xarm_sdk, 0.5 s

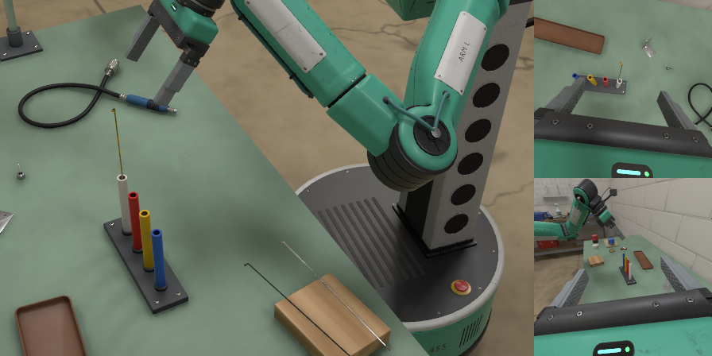R 606 -114 1176, 13 99 -7, 98 -12 15, 110. L 643 300 1113, 59 6 -80, 10 -99 1, 110. Camera 859 1333 1857, -27 -69 -67, -94 34 2
right.set_servo_cartesian([606.2, -113.9, 1175.9, 115.3, -80.5, 147.4])
right.set_gripper_position(850)
left.set_servo_cartesian([642.6, 299.8, 1113.2, 179.6, -36.5, 6.2])
left.set_gripper_position(850)

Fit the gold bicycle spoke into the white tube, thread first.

finish()
